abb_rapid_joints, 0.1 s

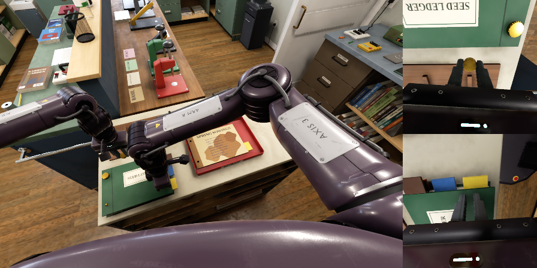R joints 87 -10 -112 87 -68 -2 84, 347 109 46, 0 0 -100, -97 -23 0, 13. L joints 80 56 -97 98 -76 -8 139, 465 278 70, 1 0 -100, -13 99 0, 23. Torso joints 820. Base. Head -6 55. Camera 127 -4 660, 57 -6 -82, -10 -100 0
T_ROB_R: MoveAbsJ [86.9,-9.6,-112.1,87.2,-68.4,-2.2,83.8], vmax, fine, tool0;
T_ROB_R: g_MoveTo 12.9;
T_ROB_L: MoveAbsJ [80.1,55.8,-96.6,98.3,-75.5,-8.0,139.1], vmax, fine, tool0;
T_ROB_L: g_MoveTo 22.7;
Set_torso [819.9];
Set_base [0.0,0.0,0.0];
Set_head [-5.6,55.1];

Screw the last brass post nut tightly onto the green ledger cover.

T_ROB_R: MoveAbsJ [86.9,-9.7,-112.1,87.2,-68.5,-2.2,83.9], vmax, fine, tool0;
T_ROB_R: g_MoveTo 13.0;
T_ROB_L: MoveAbsJ [91.5,59.3,-104.8,106.5,-77.0,-3.4,141.0], vmax, fine, tool0;
T_ROB_L: g_MoveTo 11.7;
Set_torso [816.9];
Set_base [0.0,-0.1,0.0];
